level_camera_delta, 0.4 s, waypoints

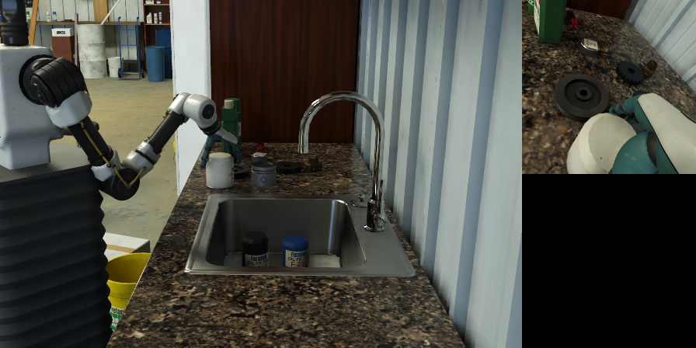R -133 491 1782, -14 98 16, 75 0 66, 96, tips 15 -12 123, 21 106 124, 4 106 126, -13 107 122, -28 104 102. Camera 1485, 0 29 96, 100 0 0

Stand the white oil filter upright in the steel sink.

R500501500500500500483t500515501i500486501m500490499r501490500l500493504
